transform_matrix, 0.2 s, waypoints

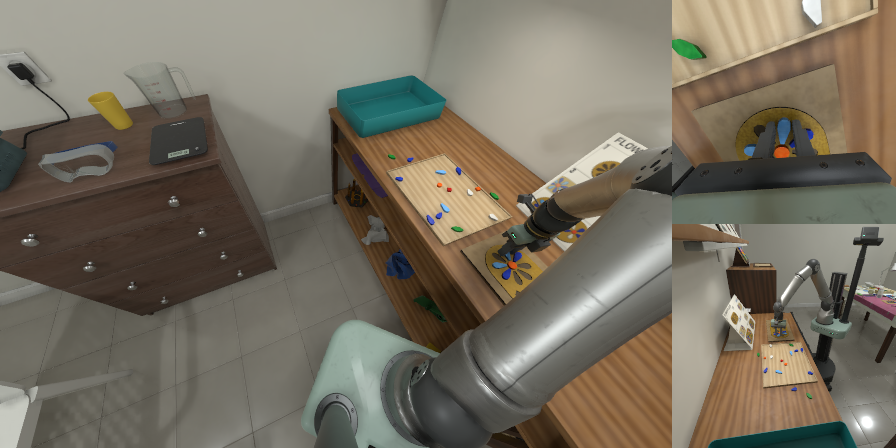R 494 -189 28, 0 0 -100, 53 -85 0, 24. Base. Camera -1 177 640, 52 21 -82, 38 -93 0
matrix: 0.848 0.530 0.002 0.494 0.530 -0.848 -0.001 -0.189 0.001 0.002 -1.000 0.028; gripper: 0.024
base: 0.000 0.000 0.000

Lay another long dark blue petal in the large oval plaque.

matrix: 0.848 0.531 0.001 0.496 0.531 -0.848 -0.001 -0.188 0.000 0.002 -1.000 0.041; gripper: 0.029
